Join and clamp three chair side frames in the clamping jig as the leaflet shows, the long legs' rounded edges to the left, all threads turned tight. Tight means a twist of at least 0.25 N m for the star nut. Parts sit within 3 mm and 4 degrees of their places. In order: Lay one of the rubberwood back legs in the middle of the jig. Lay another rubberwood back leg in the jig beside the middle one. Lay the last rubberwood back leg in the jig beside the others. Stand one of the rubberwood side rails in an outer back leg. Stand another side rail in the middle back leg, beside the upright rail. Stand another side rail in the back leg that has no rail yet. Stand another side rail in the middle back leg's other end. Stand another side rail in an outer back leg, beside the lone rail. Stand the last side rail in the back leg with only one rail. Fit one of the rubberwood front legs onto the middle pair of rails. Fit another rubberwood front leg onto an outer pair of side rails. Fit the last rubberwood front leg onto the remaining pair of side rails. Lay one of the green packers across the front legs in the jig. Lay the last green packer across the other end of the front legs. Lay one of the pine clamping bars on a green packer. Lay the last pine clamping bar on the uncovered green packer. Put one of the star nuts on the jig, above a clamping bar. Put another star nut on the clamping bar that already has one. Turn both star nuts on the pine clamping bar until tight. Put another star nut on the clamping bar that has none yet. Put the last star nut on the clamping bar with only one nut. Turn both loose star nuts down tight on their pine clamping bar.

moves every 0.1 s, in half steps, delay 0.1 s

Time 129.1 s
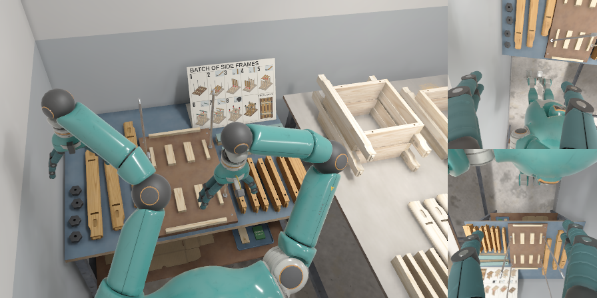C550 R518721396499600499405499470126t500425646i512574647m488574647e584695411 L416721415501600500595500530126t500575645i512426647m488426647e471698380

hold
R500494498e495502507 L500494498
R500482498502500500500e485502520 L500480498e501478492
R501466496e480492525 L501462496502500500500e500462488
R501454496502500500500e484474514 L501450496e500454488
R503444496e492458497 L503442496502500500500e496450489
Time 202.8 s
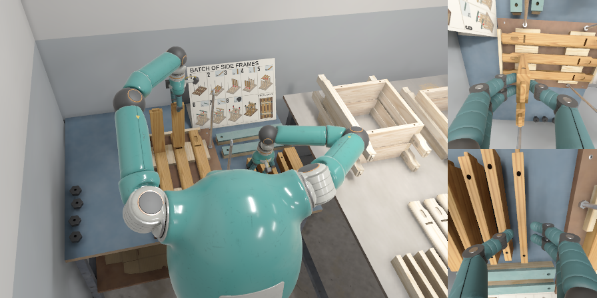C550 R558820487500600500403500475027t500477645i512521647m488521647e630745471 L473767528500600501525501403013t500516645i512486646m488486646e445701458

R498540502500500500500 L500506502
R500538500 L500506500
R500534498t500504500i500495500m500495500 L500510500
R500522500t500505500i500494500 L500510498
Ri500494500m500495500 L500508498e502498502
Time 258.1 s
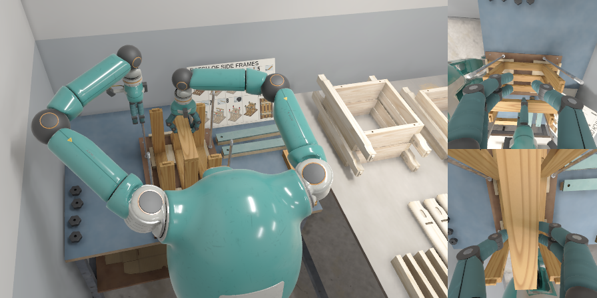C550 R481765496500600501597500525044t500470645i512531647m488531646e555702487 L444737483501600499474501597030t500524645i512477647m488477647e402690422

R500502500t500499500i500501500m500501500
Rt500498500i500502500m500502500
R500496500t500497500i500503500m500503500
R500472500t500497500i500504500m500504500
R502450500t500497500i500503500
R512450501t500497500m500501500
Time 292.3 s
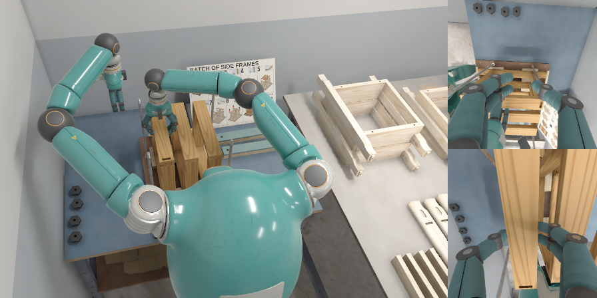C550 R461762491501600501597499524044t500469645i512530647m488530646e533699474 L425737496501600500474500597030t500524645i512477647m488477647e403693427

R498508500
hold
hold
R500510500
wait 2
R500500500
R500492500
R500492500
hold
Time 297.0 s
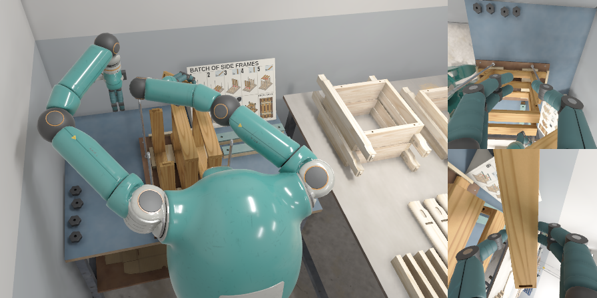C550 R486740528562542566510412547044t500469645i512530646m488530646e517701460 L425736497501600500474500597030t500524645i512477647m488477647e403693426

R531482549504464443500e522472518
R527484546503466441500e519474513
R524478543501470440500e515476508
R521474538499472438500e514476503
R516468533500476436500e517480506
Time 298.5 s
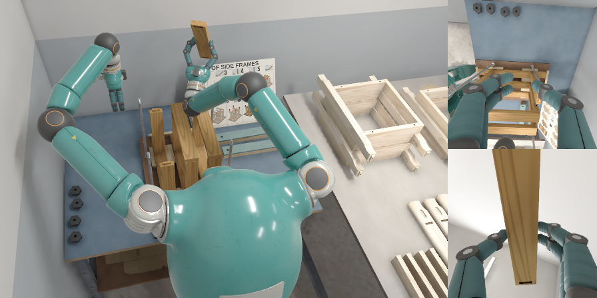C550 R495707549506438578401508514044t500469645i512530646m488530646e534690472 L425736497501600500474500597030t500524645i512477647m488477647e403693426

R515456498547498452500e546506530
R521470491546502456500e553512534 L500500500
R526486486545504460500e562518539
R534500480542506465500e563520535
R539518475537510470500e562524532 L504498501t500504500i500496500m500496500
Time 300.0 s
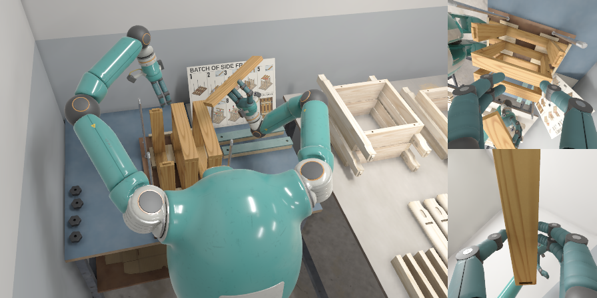C550 R527734523448416513440548564044t500469645i512530646m488530646e592720491 L465733504528596493455520587057t500538645i512464647m488464647e417693441

R520530485511502490500e531522493 L600492519492484482500
R508514494 L600494519493484480500
L600492519493484480500
L601494517492482482500e547508526
L599494517492482482500e549502527
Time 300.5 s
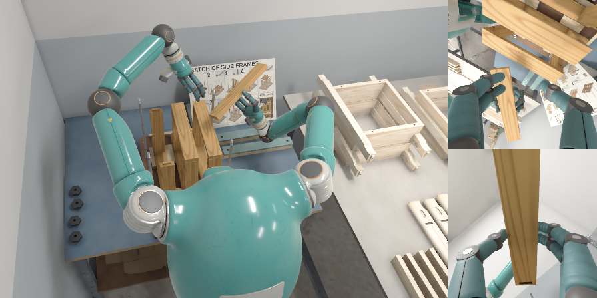C550 R531740520443418509443547567044t500469645i512530646m488530646e599726490 L496731510547588491445536576057t500538645i512464647m488464647e432696452

L596490518492484483500
L582496517491488485500
R500498500 L565494512495492488500
L540496506498494493500
hold
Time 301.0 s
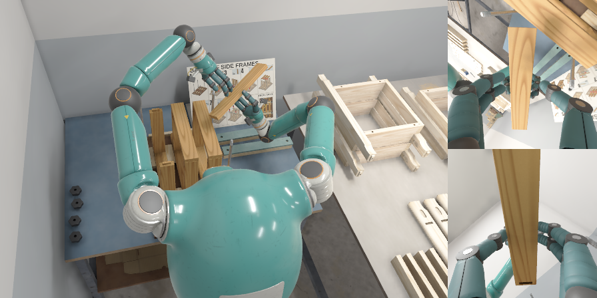C550 R531740520443418509443547567044t500469645i512530646m488530646e599726490 L515729513557582491443547567057t500538645i512464647m488464647e442697456

hold
hold
L502502500
L512510503499502504500
L523518506498502508500
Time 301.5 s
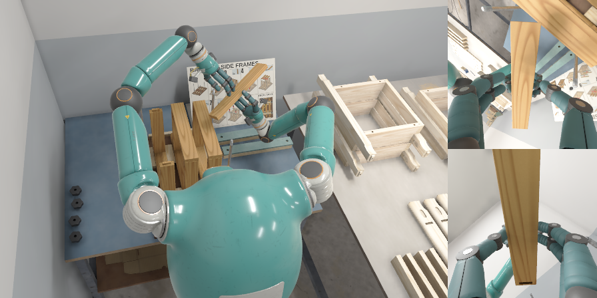C550 R531740520443418509443547567044t500469645i512530646m488530646e599726490 L516729514557582492443547567057t500538645i512464647m488464647e443698457

L528524505498502508500
L524528502499502506500
L519530499e511506505
L517528496t500496500i500504500m500505500e501506502
L511518497t500495500i500505500e500504502
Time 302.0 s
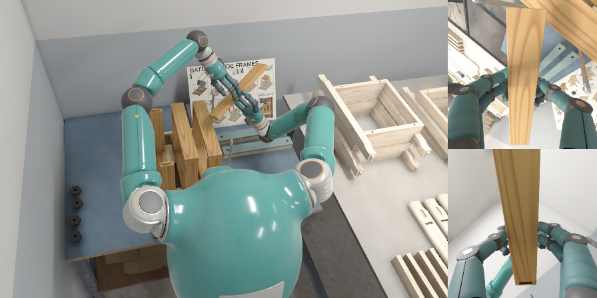C550 R531740520443418509443547567044t500469645i512530646m488530646e599726490 L522737514553584489441545567057t500538645i512464647m488464647e450699459

L506508500t500495500i500505500m500505500
Lt500495500i500505500m500506500
L500502498t500499500i500505500m500506500
L500502498i500501500m500501500
Lt500490498i500507498m500507498
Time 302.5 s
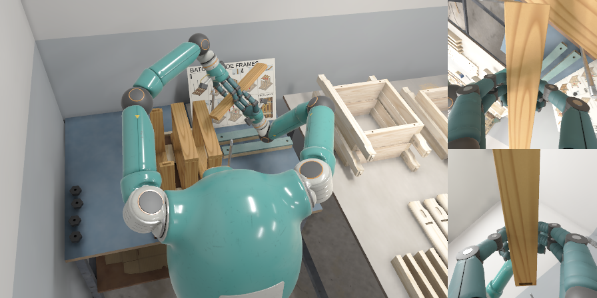C550 R531740520443418509443547567044t500469645i512530646m488530646e599726490 L524738514553584489441545567047t500534646i512469647m488470647e450700459

Lt500480494i500513496m500513496
Lt500474492i500518495m500519495
R500500500t500518495i500485496m500485496 Lm500518495
Rt500506499i500495499m500495499 L500500500t500475492i500518495m500519495
R500502500t500499500i500501500m500501500e509508496
R502502500t500498500i500502500m500502500e514510495
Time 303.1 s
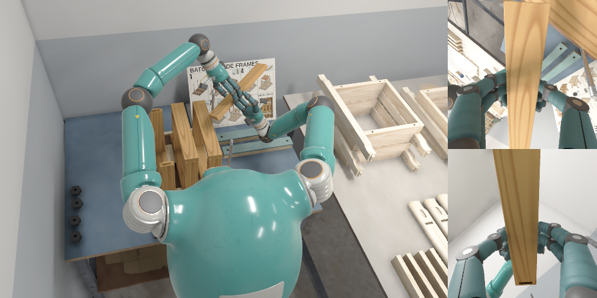C550 R531740520443418509443547567046t500468645i512531646m488531646e599726490 L524739514553584489441545567044t500532645i512470646m488470647e450700459

Rt500497500i500503500m500503500e514510495
R502502499t500496500i500504500m500504500
R504506499t500492500i500508500m500508500e514512495
R517526496t500494500m500506500e525534490
R533548494e533554484 L500496500
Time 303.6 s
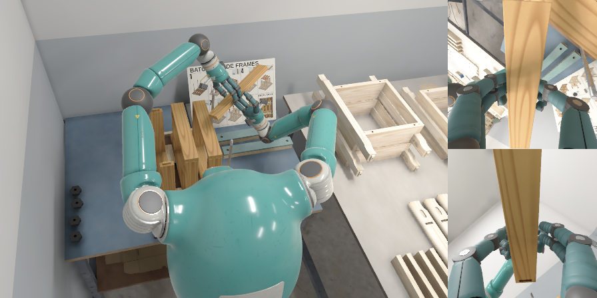C550 R532741520443418509443547567059t500462645i512537646m488537646e602729489 L523739514553584489441545567044t500532645i512470646m488470647e451700459

R538554495497502503500i500502500e530558481 L491484502
R533546498492506508500t500504500i500496500m500496500e526556480 L481470503500498500500
R526530504479516517500t500506500e529560474 L464474495500492502500
R520518511467526525500t500503500i500497500m500497500e536566466 L451486483497486505500
R517508513456534526500t500506500i500495500m500495500e541562459 L432496468493478511500
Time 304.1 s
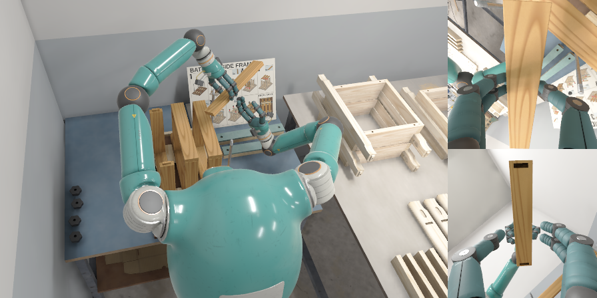C550 R540753520452415523444549567056t500463645i512537646m488536646e610744483 L518734513552585491438545565044t500532645i512470646m488470647e448698458

R517506513449538522500t500513498i500490499m500490499e542556457 L418504458490470514500
R515504514447540515500t500499500i500499500m500499500e533536467 L409510452490464516500
R513502516445540507500t500496500e523512481 L410516450489460518500
R511502515441538497500m500505501e518494492 L412522447489456520500
R509504513438536491500e513486499 L417530444490454524500
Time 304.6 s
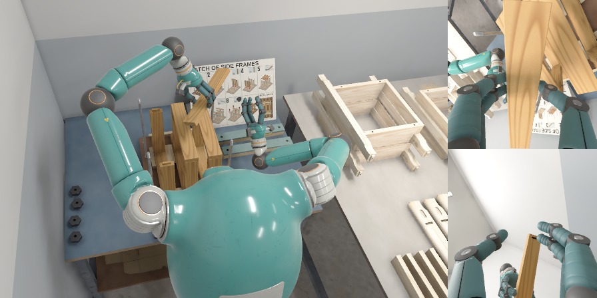C550 R545754526482434572459572556050t500466645i512534646m488533646e619755475 L495737502541591498416539537044t500532645i512470646m488470647e426692447

R507502512438534484500e507480504 L422536443488452530500
R507500512438530478500e501472511 L425538446489450534500
R507504512437526474500e496464516 L425544448491452535500
R505506512433522471500e490458522 L426548450494456533500
R503502511433516473500 L436542459497464528500
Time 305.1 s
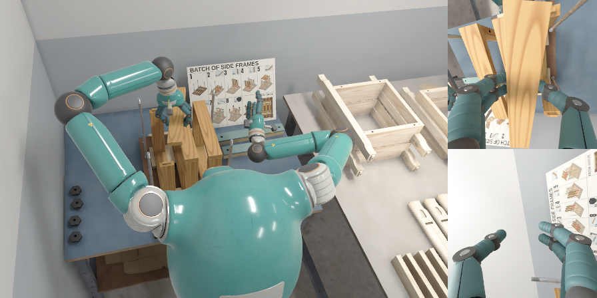C550 R548756530500486599487598513054t500464645i512535646m488535647e621749476 L474748487513599501401514493044t500531645i512470646m488470647e414684434

R506506510433514473500 L449542466497472522500
R508504508430512474500 L471540478498484514500
R507506506429508478500e480440522 L488538491500492506500
R507508506428506482500e481442520 L497524497
R509508504428504484500e481450516 L498508500
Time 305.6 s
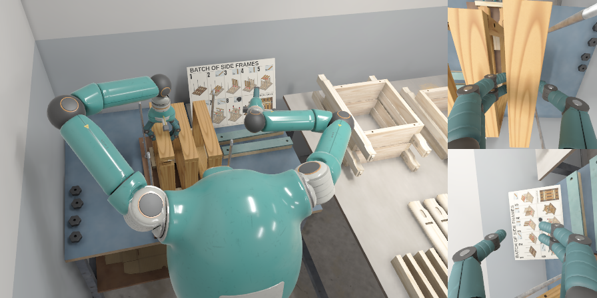C550 R550758532514546588508588453054t500464645i512535646m488535647e617735482 L464759480499600501403499474044t500531645i512470646m488470647e411684430

R508512502426500490500e485442511 L500500500
R510512501427498494500e490432506
R513512499428494498500e493450502
R511518497429490505500
R512520495433484514500
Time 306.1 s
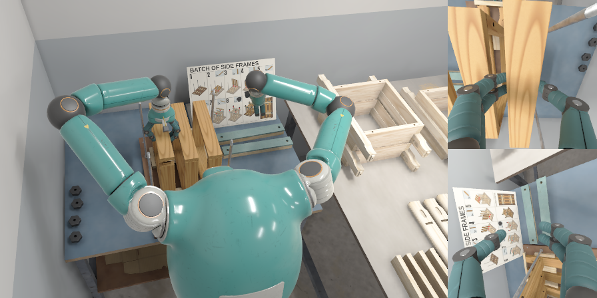C550 R553762532518589542515540409054t500464645i512535646m488535647e613721485 L464760480499600501403500475044t500531645i512470646m488470647e411684430

R512520493439482522500
R512518495451484521500
R509516496466486518500
R505508497482492512500
R502502499
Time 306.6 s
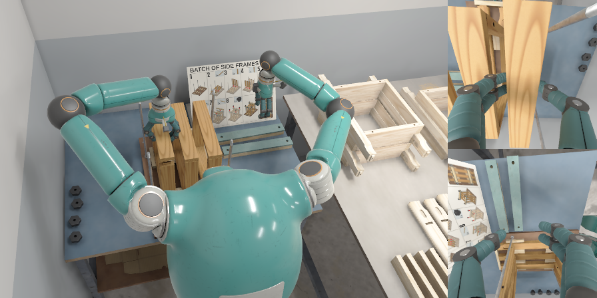C550 R555767529498600499525499403054t500464645i512535646m488535647e614724485 L464760480499600501403500475044t500531645i512470646m488470647e411684430

hold
hold
L499508498504500501500
L497514497506500500500
L497514497
